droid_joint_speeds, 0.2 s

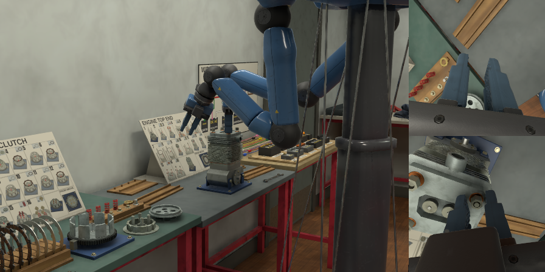R joints -42 38 72 0 -110 154, 500 159 1031, 0 0 -100, -92 38 0, 22. L joints 31 -14 143 0 -98 126, 364 390 1066, 44 27 -85, -28 -86 -42, 22. Torso joints 782. Base. Camera -1344 1064 1349, 90 -39 -17, -40 -92 0

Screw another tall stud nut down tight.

[0.01, 0.01, -0.02, 0.00, 0.01, -0.01, 0.71, -0.02, 0.01, -0.01, -0.01, 0.00, 0.01, 0.76, 0.000, 0.000, 0.000, 0.00]
